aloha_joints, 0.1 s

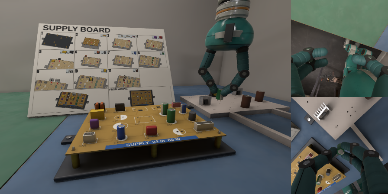R joints 115 85 -83 117 -79 83 7, 462 -259 84, 1 0 -100, -65 -76 -1, 6, tips 0 -12 145, 12 11 147, -12 10 147. L joints 85 131 -32 141 -49 88 -30, 272 326 202, 0 1 -100, 28 -96 -1, 43, tips 0 31 130, 12 -29 130, -12 -29 131. Torso joints 377. Base. Head -11 15. Camera 186 -18 148, 95 -19 -26, -19 -98 0
[1.487, 2.282, -0.556, 2.454, -0.847, 1.537, -0.526, 0.34, 0.000, 0.031, 0.130, 0.012, -0.029, 0.130, -0.012, -0.029, 0.131, 2.013, 1.490, -1.449, 2.047, -1.387, 1.441, 0.131, 0.04, 0.000, -0.012, 0.145, 0.012, 0.011, 0.147, -0.012, 0.010, 0.147, 0.377, 0.000, 0.000, 0.000, -0.196, 0.264]

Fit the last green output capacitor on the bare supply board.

[1.488, 2.282, -0.556, 2.455, -0.847, 1.537, -0.526, 0.34, 0.000, 0.031, 0.130, 0.012, -0.029, 0.130, -0.012, -0.029, 0.131, 2.043, 1.450, -1.455, 2.110, -1.380, 1.441, 0.560, 0.00, 0.000, -0.006, 0.143, 0.012, 0.006, 0.145, -0.012, 0.004, 0.145, 0.377, 0.000, 0.000, 0.000, -0.199, 0.265]
